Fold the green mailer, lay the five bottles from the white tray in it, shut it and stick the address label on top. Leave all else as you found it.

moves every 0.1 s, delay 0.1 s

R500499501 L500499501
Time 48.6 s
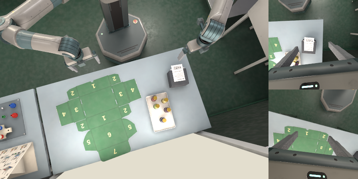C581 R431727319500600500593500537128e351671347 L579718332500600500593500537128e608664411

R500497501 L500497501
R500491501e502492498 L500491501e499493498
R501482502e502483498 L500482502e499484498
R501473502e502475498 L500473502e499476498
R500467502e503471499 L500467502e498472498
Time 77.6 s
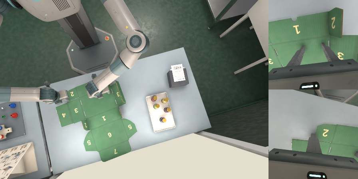C581 R379782275498600499594502533000e303680281 L444781284500600500594500533072e504682334

R515474505504499490500
R518471506507500482500
R522473508509500474500
R527476510511500469500
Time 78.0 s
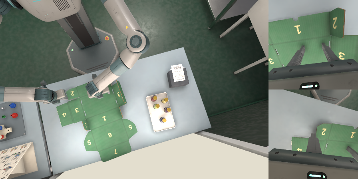C581 R383773277513599505593486533000e295678284 L444781284500600500594500533071e504682334

R531482511510500470500
R532488512509500475500
R532494510505500484500e497511503
R531501511
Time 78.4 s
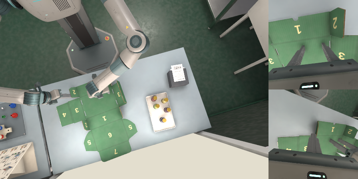C581 R393768281542590515584455531000e286683288 L444781284500600500594500533071e504682334

R531508511500500499500
R530513511499500503500
R529515511499500505500
R528516511498500505500
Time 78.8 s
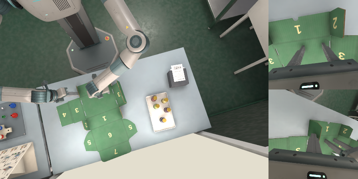C581 R404771284541590515585456531000e296685284 L444781284500600500594500533071e504682334

R526519510
R524521509
R516516506
R507504501500500501500
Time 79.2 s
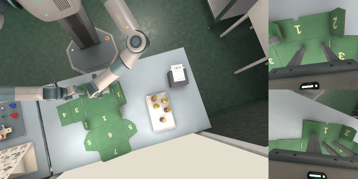C581 R412778287538591514586459531000e306689282 L444781284500600500594500533071e504682334

R497479491498500506500
R490457479496500511500e512460491
R480451463494500515500
R471460451494500516500
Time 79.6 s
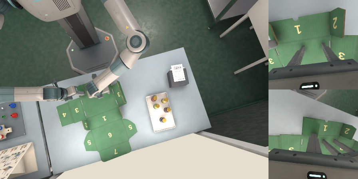C581 R409767281529595510589470533000e308679280 L444781284500600500594500533071e504682334

R459478444495500515500
R450493443496500513500
R442505446496500511500
R437510451496500510500e478496506
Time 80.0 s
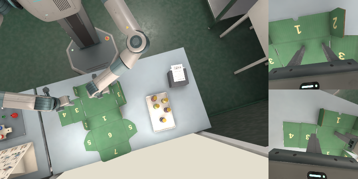C581 R393763262513599505593486534000e305672280 L444781284500600500594500533071e504682334

R433514458496500509500e474498508
R432519465497500508500e473502509
R438530474497500507500
R448537480498500506500
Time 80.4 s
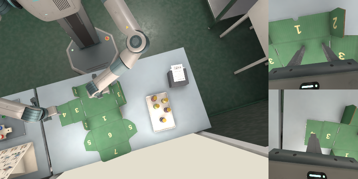C581 R369769249504600502594496534000e296673283 L444781284500600500594500533071e504681334

R467530488498500504500
hold
hold
R500500500
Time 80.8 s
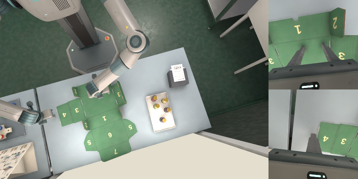C581 R361777246500600500594500534000e293676285 L444781284500600500594500533071e504681334

hold
R501501500
R504509502500501500500
R506516504
R507516504
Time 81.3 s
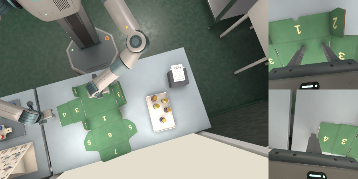C581 R361778246500600500594500534000e294678285 L444781284500600500594500533071e504681334

R507511503
R508505503
R510501504
hold
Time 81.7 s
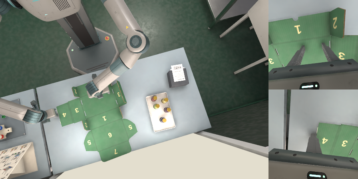C581 R363782247500600500594500533000e296679284 L444781284500600500594500533071e504681334

R506499502
R506494502
R506488502
R507483503
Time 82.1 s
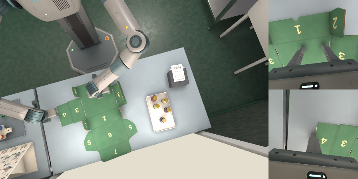C581 R364781247499600499594501533000e296678284 L444781284500600500594500533071e504681334

R508482503
R509482503
R510482504
R515478505
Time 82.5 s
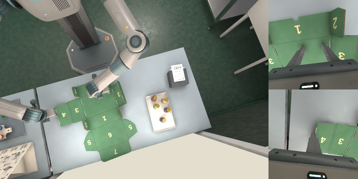C581 R365775248499600499594501533000e296675284 L444781284500600500594500533071e504681334

R519475507e508485496
R525473509e512485495
R529476510501500498500
R534482512503500493500
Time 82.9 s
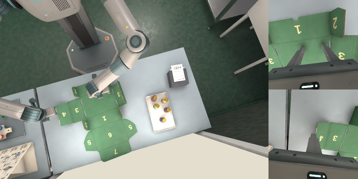C581 R370767250499600500594501533000e299670282 L444781284500600500594500533071e504682334

R538490513504500488500
R537502513505500485500
R532511512506500484500
R520522507506500483500
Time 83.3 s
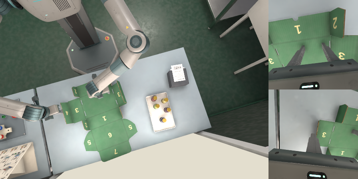C581 R382764254512599504593487533000e299674282 L444781284500600500594500533071e504682334

R507528502507500482500
R497533499507500482500
R494530498506501483500
R499512500504501488500
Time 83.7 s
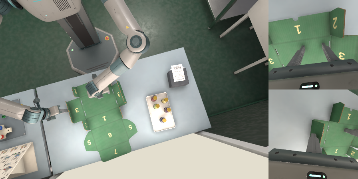C581 R385774255532594512589466531000e292685286 L444781284500600500594500533071e504682334

R506490502502500493515e494501503
R513475504e501488498
R517469506500500499523
R521472507
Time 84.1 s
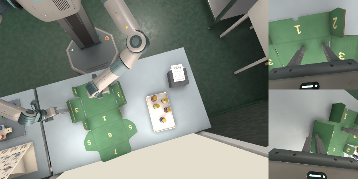C581 R386771255540590514585457530028e290683287 L444781284500600500594500533071e504682334

R526475509500500500506
R529481510
R533485511500500500495
R538489514500500498500
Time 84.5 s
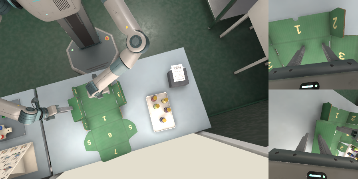C581 R393764258540590514585457530039e293680285 L444781284500600500594500533071e504682334

R542492515501500496497
R538497514501500496500
R531500511
R524502508e517501495
